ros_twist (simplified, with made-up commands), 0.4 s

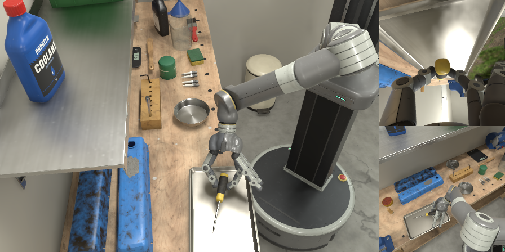R 645 -67 74, 52 33 -78, -47 88 6, 22, tips 0 -25 175, 30 121 160, 0 21 178, -30 121 160. Camera 1221 330 1107, -50 -46 -73, -65 76 -4

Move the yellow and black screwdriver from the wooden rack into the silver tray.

twist: {linear: {x: 0.002, y: 0.007, z: -0.050}, angular: {x: 0.04, y: 0.05, z: -0.04}}
gripper: {position: 0.008}
thumb: {thumb_x: 0.000, thumb_y: 0.000, thumb_z: 0.000}
index: {index_x: 0.000, index_y: 0.000, index_z: 0.000}
middle: {middle_x: 0.000, middle_y: 0.000, middle_z: 0.000}
ring: {ring_x: 0.000, ring_y: 0.000, ring_z: 0.000}
